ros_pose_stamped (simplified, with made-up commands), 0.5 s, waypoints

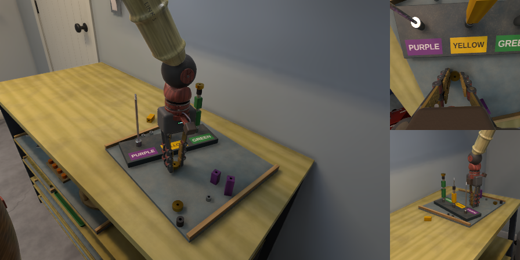R 548 -253 37, 0 0 -100, 87 -50 -1, 26. Base. Camera 107 -547 496, 74 40 -54, 51 -85 8
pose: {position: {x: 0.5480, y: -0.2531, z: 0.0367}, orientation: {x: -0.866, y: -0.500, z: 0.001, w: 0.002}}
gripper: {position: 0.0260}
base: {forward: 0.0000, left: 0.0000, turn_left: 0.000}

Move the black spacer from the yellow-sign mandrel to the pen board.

pose: {position: {x: 0.5472, y: -0.2529, z: 0.0359}, orientation: {x: -0.865, y: -0.501, z: -0.002, w: 0.004}}
gripper: {position: 0.0371}
base: {forward: 0.0001, left: 0.0000, turn_left: 0.000}
